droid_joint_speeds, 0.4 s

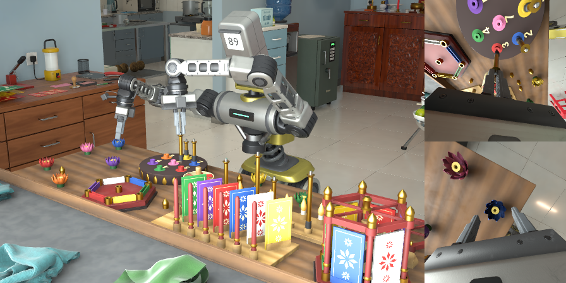R joints 143 96 -120 119 -95 108 -111, 327 -452 66, 14 -15 -98, -73 -68 0, 70. L joints 135 2 -108 79 -53 94 -54, 410 -12 176, 11 17 -98, -85 53 0, 6. Torso joints 223. Base. Camera 1665 1308 680, -70 -66 -29, -68 73 -1

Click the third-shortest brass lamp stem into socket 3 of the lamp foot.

[0.00, 0.00, 0.00, 0.00, 0.00, 0.00, 0.00, 0.36, -0.06, 0.01, -0.03, 0.11, -0.05, -0.11, 0.07, 1.00, 0.000, 0.000, 0.000, 0.000]
